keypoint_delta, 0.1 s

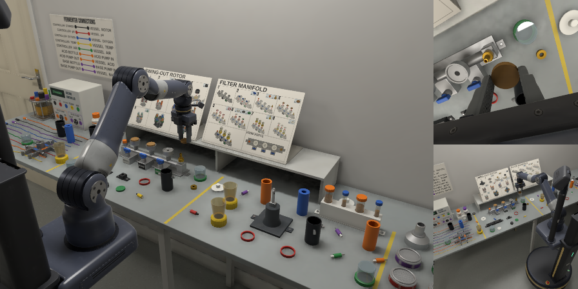R -145 662 1458, 0 100 0, 75 0 -67, 39. Base. Camera 853, 0 43 90, 100 1 0

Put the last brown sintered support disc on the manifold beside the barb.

R462508535505501491497500506 B500500500
